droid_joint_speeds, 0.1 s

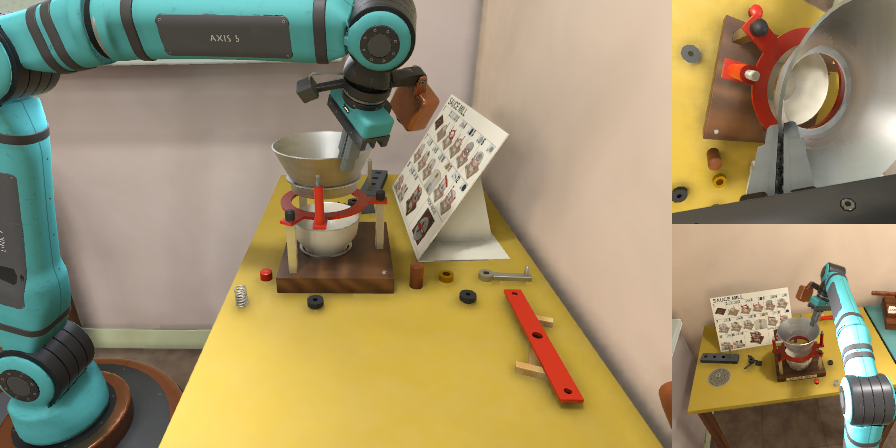R joints 64 7 84 22 103 -34, 402 -516 231, 21 39 -90, 42 79 44, 3. Base. Camera -187 -900 455, 74 51 -43, 56 -83 -2

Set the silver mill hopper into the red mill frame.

[-0.02, -0.01, 0.22, -0.01, -0.20, -0.06, 1.00, 0.000, 0.000, 0.00]
